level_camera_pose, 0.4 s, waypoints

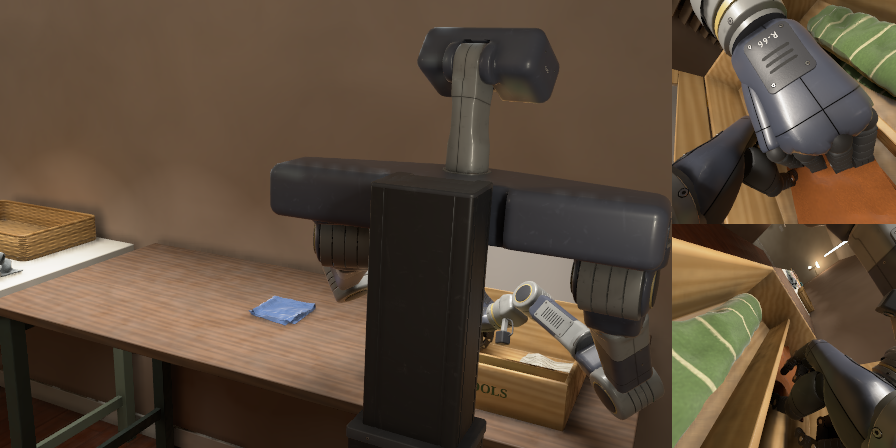R 292 678 1473, -12 92 38, -89 -27 37, 19, tips 15 23 125, 15 71 126, 6 44 74, -10 41 66, -22 39 60. L 338 680 1536, -20 95 23, -87 -28 41, 18, tips 15 -23 124, 15 -70 125, 6 -43 74, -10 -40 66, -21 -39 60. Base. Camera 1538, 1 25 97, 100 -2 0
R573669618488592538411473537019t500500500i500500500m500500500r500500500l500500500 L585670634480595523413472541018t500500500i500500500m500500500r500500500l500500500 B500500500

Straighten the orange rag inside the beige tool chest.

R575657618497597526412485544019 L583659635491598519412483544018m500499500l501500500
